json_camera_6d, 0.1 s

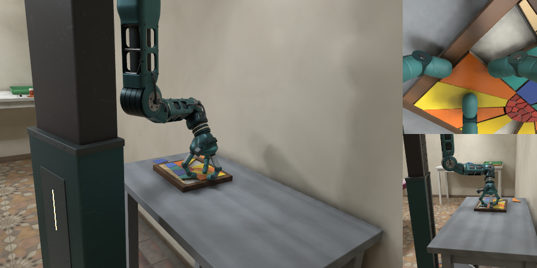R 5 151 1040, -4 97 24, -73 -19 65, 43, tips 0 -30 137, 26 15 137, -26 15 137. Base. Camera 1230, 4 -97 -25
{"arm": {"position": [0.005, 0.151, 1.040], "rotation": [-0.679, 0.155, -0.718, -0.733, -0.193, 0.652], "gripper": 0.043, "thumb": [0.000, -0.030, 0.137], "index": [0.026, 0.015, 0.137], "middle": [-0.026, 0.015, 0.137]}, "base": [0.000, 0.000, 0.000]}

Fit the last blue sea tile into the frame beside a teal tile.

{"arm": {"position": [0.005, 0.151, 1.040], "rotation": [-0.679, 0.155, -0.718, -0.733, -0.193, 0.652], "gripper": 0.045, "thumb": [0.000, -0.031, 0.137], "index": [0.026, 0.015, 0.137], "middle": [-0.026, 0.015, 0.137]}, "base": [0.000, 0.000, 0.000]}
